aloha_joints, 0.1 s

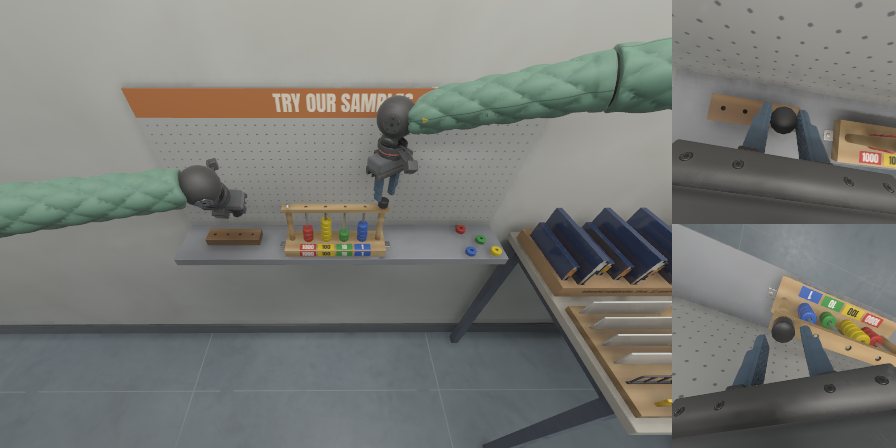R joints 109 39 -118 110 -81 70 -148, 735 -136 211, 0 0 -100, -56 83 0, 38. L joints 83 62 -98 122 46 -64 -111, 748 285 144, 57 -3 -82, -5 -100 0, 29. Torso joints 757. Base. Head 0 44. Camera 146 2 669, 72 -1 -70, -1 -100 0
[1.450, 1.083, -1.714, 2.137, 0.800, -1.112, -1.931, 0.26, 1.903, 0.675, -2.054, 1.911, -1.418, 1.230, -2.585, 0.34, 0.757, 0.000, 0.000, 0.000, -0.009, 0.764]

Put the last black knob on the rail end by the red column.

[1.468, 1.016, -1.688, 2.189, 0.805, -1.225, -1.835, 0.21, 1.903, 0.675, -2.053, 1.911, -1.417, 1.230, -2.585, 0.34, 0.756, 0.000, 0.000, 0.000, -0.007, 0.763]
